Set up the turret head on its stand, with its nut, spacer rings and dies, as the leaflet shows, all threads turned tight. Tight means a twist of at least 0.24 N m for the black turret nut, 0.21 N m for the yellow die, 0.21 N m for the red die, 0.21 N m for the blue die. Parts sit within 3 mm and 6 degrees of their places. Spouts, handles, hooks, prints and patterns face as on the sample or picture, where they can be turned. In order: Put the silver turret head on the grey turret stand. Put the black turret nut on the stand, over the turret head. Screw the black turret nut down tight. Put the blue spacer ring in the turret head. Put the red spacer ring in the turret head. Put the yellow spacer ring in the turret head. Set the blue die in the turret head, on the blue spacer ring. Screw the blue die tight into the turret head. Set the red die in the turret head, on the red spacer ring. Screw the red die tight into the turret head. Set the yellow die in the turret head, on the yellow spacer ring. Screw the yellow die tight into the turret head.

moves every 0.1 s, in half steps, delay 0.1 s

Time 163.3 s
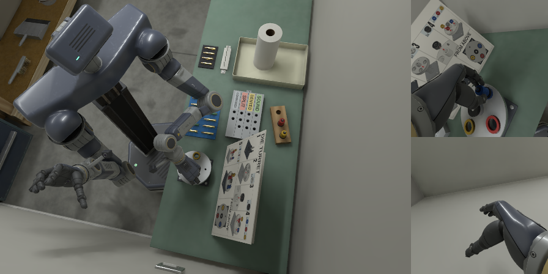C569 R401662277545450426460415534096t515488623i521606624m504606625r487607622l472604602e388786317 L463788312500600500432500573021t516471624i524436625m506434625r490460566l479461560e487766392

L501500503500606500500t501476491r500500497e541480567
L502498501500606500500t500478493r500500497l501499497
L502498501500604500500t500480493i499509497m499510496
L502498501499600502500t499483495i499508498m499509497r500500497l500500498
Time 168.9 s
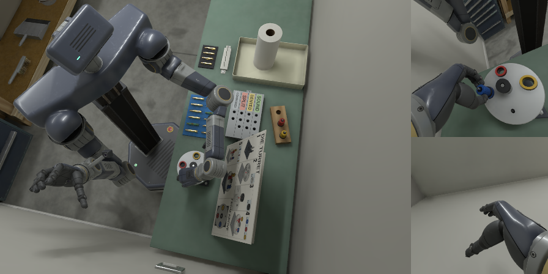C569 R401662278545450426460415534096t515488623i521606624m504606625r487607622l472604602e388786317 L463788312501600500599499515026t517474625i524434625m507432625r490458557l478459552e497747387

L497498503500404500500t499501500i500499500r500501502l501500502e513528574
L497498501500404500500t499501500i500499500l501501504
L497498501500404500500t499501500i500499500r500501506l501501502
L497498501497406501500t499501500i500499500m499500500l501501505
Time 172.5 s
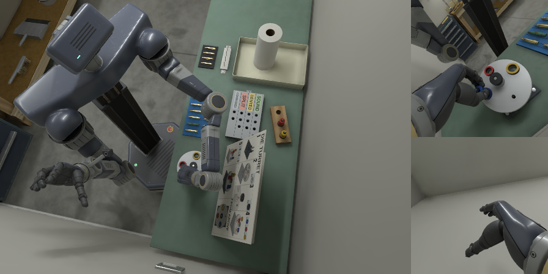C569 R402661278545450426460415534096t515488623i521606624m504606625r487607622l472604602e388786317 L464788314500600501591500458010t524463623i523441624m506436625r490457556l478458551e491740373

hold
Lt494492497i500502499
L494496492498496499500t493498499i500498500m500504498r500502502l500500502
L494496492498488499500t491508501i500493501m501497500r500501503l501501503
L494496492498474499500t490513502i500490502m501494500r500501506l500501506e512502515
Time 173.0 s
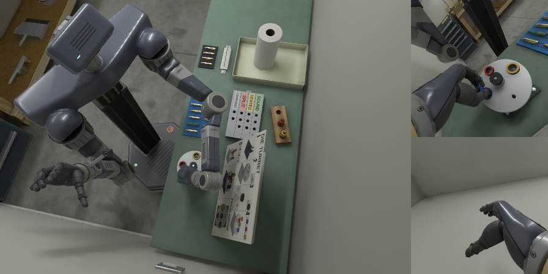C569 R402661278545450426460415534096t515488623i521606624m504606625r487607622l472604602e388786317 L464788314500600501591500459011t525464623i523440624m506436625r490457556l478458551e491740373

L494498494500460500500t490512501i500491501r500501505l500501504e519506530
L496498501500442500500t493508500
L498498506500428500500t498502500i500499500r500500502l500500502
L500498506499424502500t500499500r500500502
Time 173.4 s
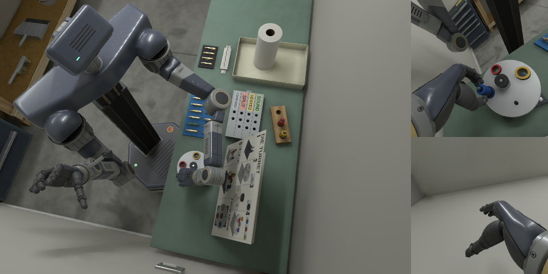C569 R401662277545450426460415534096t515488623i521606624m504606625r487607622l472604602e388786317 L463788312501600500599499488033t514477624i523429625m507430625r490459562l478460556e495742380

L501498504497428501500t502494500i500505500m500505500r500501504l501501503e522526567
L499498502500442500500r500501503
L497498501500460500500t501496500i500505500m500505500
L498500499500478500500t500496500i500505500m500505500
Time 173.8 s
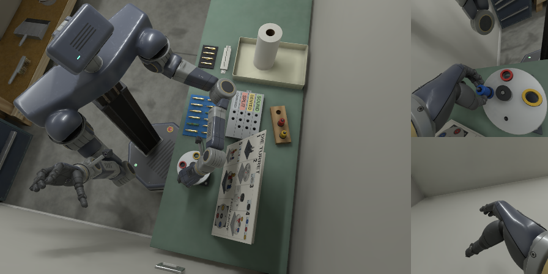C569 R402661278545450426460415534096t515488623i521606624m504606625r487607622l472604602e388786317 L463788313500600500592500539026t515474624i523433625m507433625r490460566l479461559e500748394

Lt500499500i500501500m500501500
Lt501487497i499505498m499505498r500500498l500500499
L497500503500508500500t503472490i498512496m499511495r500500497l500500497
L497498501500524500500t505463483i498517493m499516492l501500497
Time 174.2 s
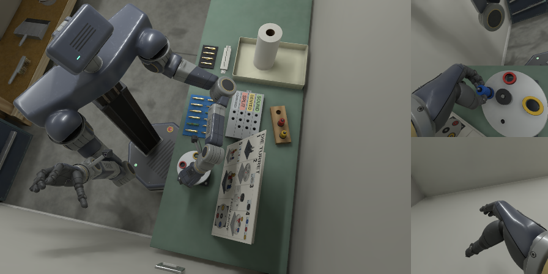C569 R401661278545450426460415534096t515488623i521606624m504606625r487607622l472604602e388786317 L463788312500600500588500548021t515473624i523436625m506437625r490460566l479461559e500749396

L497498501500540500500t504465484r500500497
L497498501500560500500i498518494m499516493r500500497l501499498
L495498502500576500500t501467486l500500498e480466430
L494498504500582500500t498470487i497518494m501514494r500500497l500500498
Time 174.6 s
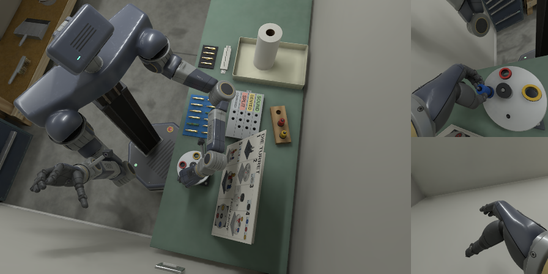C569 R402661278545450426460415534096t515488623i521606624m504606625r487607622l472604602e388786317 L464788312500600500598500521017t519469623i524436625m505438624r490460562l479461556e498747389

L496498505500578500500t495472489i497516494m502510495l500500498
L498498506500564500500t491476491i498513495m502507496r500500497l500499498
L499496508503544499500t486480493i498512496m501504498l500499498
L499496510503522499500t482484494i498511497m501502498r499499498l500499498
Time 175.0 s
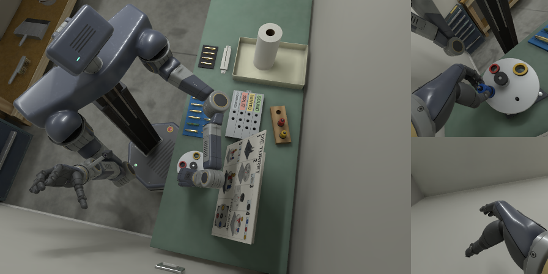C569 R401662277545450426460415534096t515488623i521606624m504606625r487607622l472604602e388786317 L463788311500600499594500467015t527468623i524435625m505442624r491460559l479460553e492740375

Lt483485495i499510497m501501499
L499498508500504500500t488485495i499511497l500499499
Lt498485495r500499499
Lt506487497i498512497m500504499
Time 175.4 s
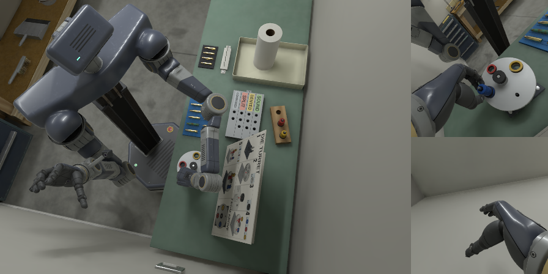C569 R401662278545450426460415534096t515488623i521606624m504606625r487607622l472604602e388786317 L463788312499600500591500458014t507467623i524436625m506441624r490459557l478459551e491739373

Lt504491498i499508498m500502499
L504498508501496498500t501498500i500501500m500501500
L504498508501488498500t500501500i500498500m500498500r500501501e509496510
L504498508500476500500t500502500i500497500m500497500
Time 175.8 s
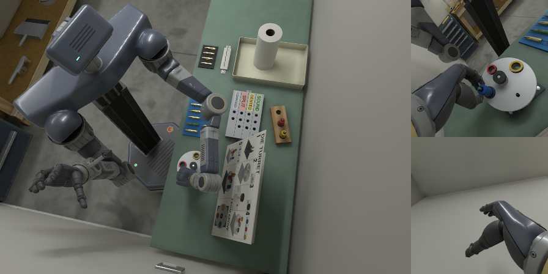C569 R401662277545450426460415534096t515488623i521606624m504606625r487607622l472604602e388786317 L463788312500600500591500459014t507468623i525437625m506442624r490458556l478458551e491739373

L502500507500460500500t501503500i500496500m500496500
L502500505500440500500t502505500i500495500m500493500r500500501l500501501
L502500505500426500500t506505501m500491501r500500504l500502504e530528565
L501498504500422500500t508505501i499498500m500494501r500501504l500501503
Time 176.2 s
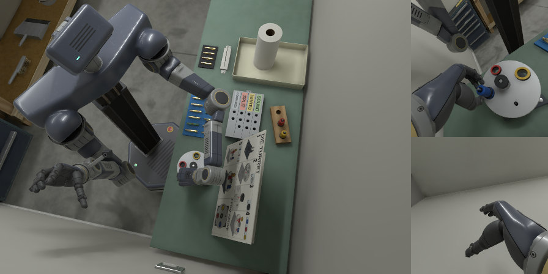C569 R401661278545450426460415534096t515488623i521606624m504606625r487607622l472604602e388786317 L463788312500600500599500488023t506472623i525432626m506437624r490459557l478459551e495743380

L499498502500428500500t507496501i499506500m500503501r500500508l501501507
L497498501500442500500i499506500m500504501
L497498501500460500500i500506499m500504500e509510535
L497500501500480500500t501499500i500501500m500501500r500500501
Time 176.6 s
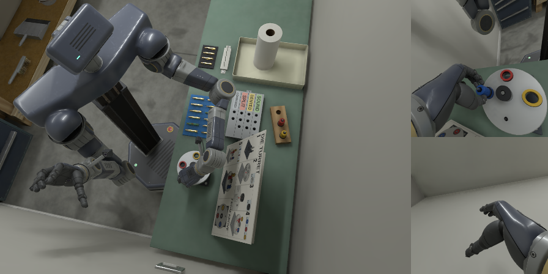C569 R402661278545450426460415534096t515488623i521606624m504606625r487607622l472604602e388786317 L463788313500600501592500540024t514473624i524435626m506434625r490460565l479461558e500748394

L497500501498494499500t502486496i499506498m500506497r500500498l500500499
Lt504472490i498513496m500512495r500500497l500500497
L497498501500506500500t505463484i497518493m499516493r500500497
L497498501500522500500t505465484m499514493r500500497l501500497
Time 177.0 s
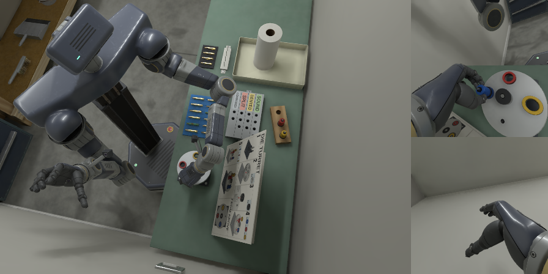C569 R402661278545450426460415534096t515488623i521606624m504606625r487607622l472604602e388786317 L463788313500600500588500548019t514471624i523437625m506437624r490460565l479461558e500749397

L497498501500542500500t504466485i498518493m500514493r500500497
L497498501500562500500t503468487i498517494m501513495r500500497l501499498
L496498501500576500500t501470488i498517494m501512495r500500497l500500498e480466430
L497498503502582501500t497473490i497516495m500510496l500500498
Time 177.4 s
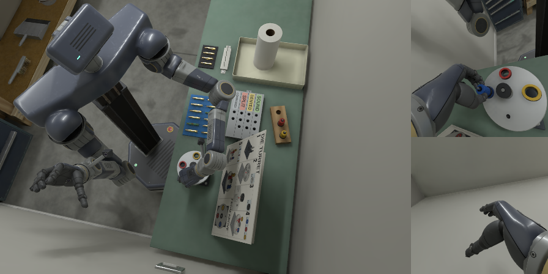C569 R402661278545450426460415534096t515488623i521606624m504606625r487607622l472604602e388786317 L464788312500600500598500521017t519470624i524437625m506439624r490460561l479460555e498746389

L498498506502578501500t492476491i499513496m500507497r500499497l500500498
L497498508500564500500t488479493i499512496m500504498l500499498
L497498509500544500500t485483494i499511497m501501499
L499498510503524499500t484486495i499510497m501499500r499499499l500499499
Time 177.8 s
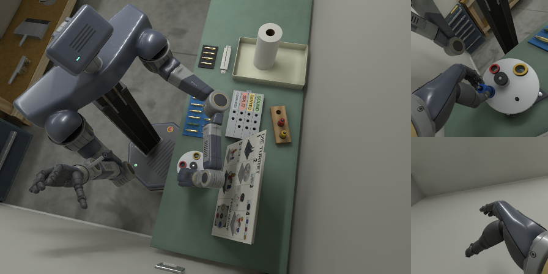C569 R401662277545450426460415534096t515488623i521606624m504606625r487607622l472604602e388786317 L463788311500600499595500468015t525469624i524435626m505442623r491459558l479460552e492740375

L499498510503510499500t490486495i499509497m501498500r499499499l500499499
Lt499489497i499511497
Lt506488498i498512497m501502500r500499499
L502498507500500500500t504491498i499508498m500502500
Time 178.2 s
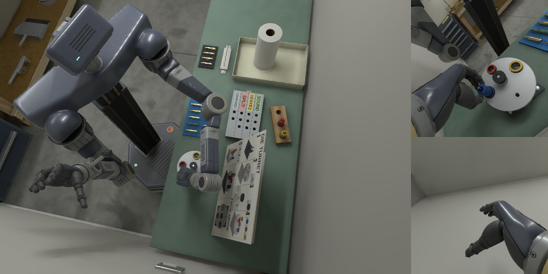C569 R401661278545450426460415534096t515488623i521606624m504606625r487607622l472604602e388786317 L463788312500600500591500458015t507468623i524437625m506440624r490458557l478459551e491739372

L502498507500496500500t501497500i500501500m500501500
L504498508501488498500t500500499i500498500m499499500r500501501
L504498508501474498500t500502500i500496500m500497500e516504520
L502500505500458500500t501503499i500496499m500496499
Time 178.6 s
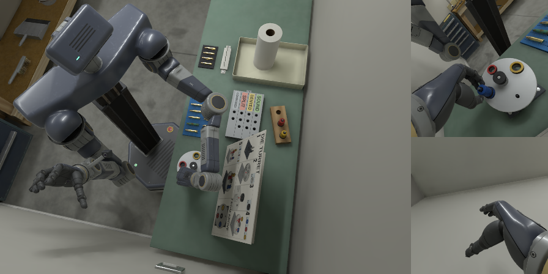C569 R401662278545450426460415534096t515488623i521606624m504606625r487607622l472604602e388786317 L463788312500600500592500462016t506469623i524436626m506440624r490458556l478458551e492740374

L502500505500440500500t502505500i500495500m500494500r500500501l500501501
L501500504500430500500t506505501m500494501r500502503l500501504e529526563
L499498504499438502500t507504501m500495501r500501506l500501503
L499498502500458500500t507496501i499506500m501503501r500500508l501502507
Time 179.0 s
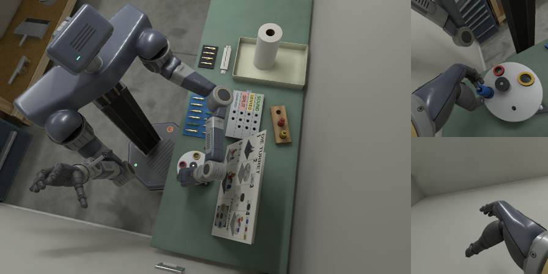C569 R401661278545450426460415534096t515488623i521606624m504606625r487607622l472604602e388786317 L463788312500600500600500503027t508474623i524431626m506433624r490459558l478459552e497744384

L499498502500478500500m501503501
Li500506500m500504501r500500503
L497500501t501502500i500505500m500505500
Lt501490497i499506498m499505498
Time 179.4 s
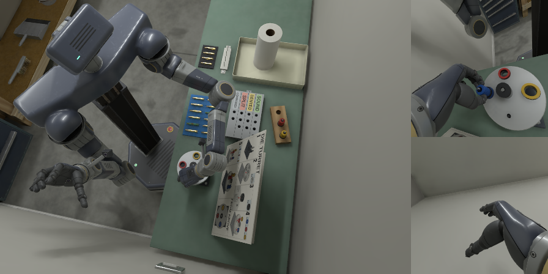C569 R401661278545450426460415534096t515488623i521606624m504606625r487607622l472604602e388786317 L463788313500600500597500524022t514472624i524436626m507435626r490460566l479461559e499746390

Lt503473490i498513495m499511494r500500497l500499498
Lt505459481i497518492m499516491l501500497
Lt506459480i497519492m500516492r500500497l501500497
L497498501500506500500i496520492m500517492r500500497l501500497
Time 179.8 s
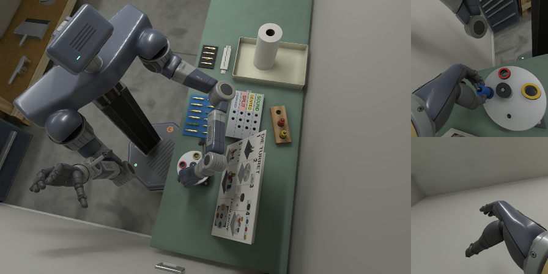C569 R402661278545450426460415534096t515488623i521606624m504606625r487607622l472604602e388786317 L463788312500600500597500523018t514471623i524438625m506438624r490460564l479461558e499746390

L497498503500516500500t505461481r500500497
L497498503500530500500t504462482i497520492m498516492r500500497l500500498
L497498501500544500500t503464484i498519493m498515493r500500497l500500498
L497498501500554500500t502467486i498518493m499513494l500499498e481472449
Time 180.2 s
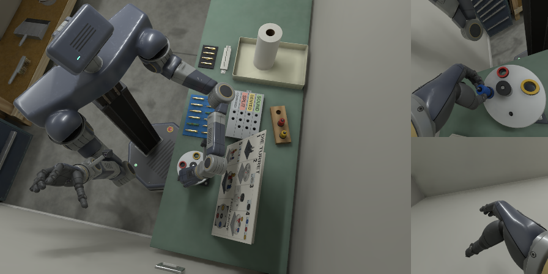C569 R402661278545450426460415534096t515488623i521606624m504606625r487607622l472604602e388786317 L463788312500600500599500511018t516470624i523437625m506438625r490460560l479461554e498745387

L496498499500558500500t500470488i497516494m501511495r500499498l500499498
L496498499501556498500t496472489m501509496
L496498501501544498500t492474490i498517494m501508496r499499498l500499499
L496498501500532500500t489475490i498517494m500506497r499499499
